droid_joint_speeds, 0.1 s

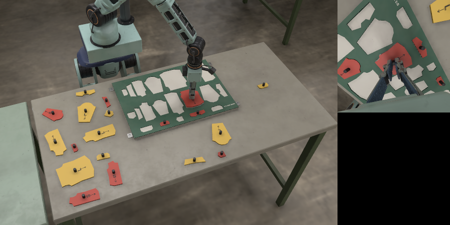R joints -27 39 15 105 -15 38 -20, 411 307 34, 0 1 -100, 94 -33 0, 11. Torso joints 397. Base. Camera 1439 -222 1222, -61 24 -76, 35 93 2

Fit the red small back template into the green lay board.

[-0.01, 0.03, -0.01, 0.00, -0.01, -0.03, 0.01, 1.00, 0.000, 0.000, 0.000, 0.00]
